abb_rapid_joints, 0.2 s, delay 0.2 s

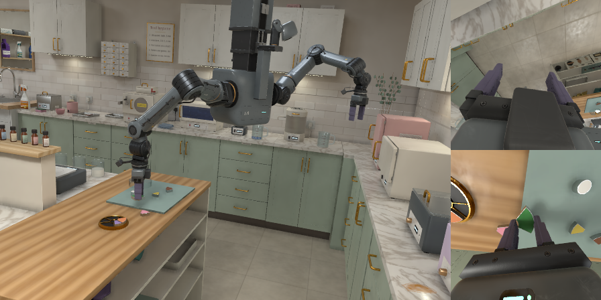R joints 112 56 113 111 47 -2 58, 5 -621 940, 0 0 -100, -74 67 0, 34. L joints -7 134 5 107 -70 40 120, 400 472 1279, 0 0 -100, 0 -100 0, 94. Torso joints 608. Base. Camera 1268 -1430 1506, -67 70 -23, 71 70 8
T_ROB_R: MoveAbsJ [112.5,56.2,112.9,111.0,46.8,-1.7,58.2], vmax, fine, tool0;
T_ROB_R: g_MoveTo 34.2;
T_ROB_L: MoveAbsJ [-7.4,134.3,5.4,107.4,-69.6,40.0,120.1], vmax, fine, tool0;
T_ROB_L: g_MoveTo 94.0;
Set_torso [607.6];
Set_base [0.0,0.0,0.0];

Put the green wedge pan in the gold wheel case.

T_ROB_R: MoveAbsJ [106.4,54.9,115.1,102.2,50.2,1.6,30.5], vmax, fine, tool0;
T_ROB_R: g_MoveTo 24.2;
Set_base [-0.1,0.2,0.0];
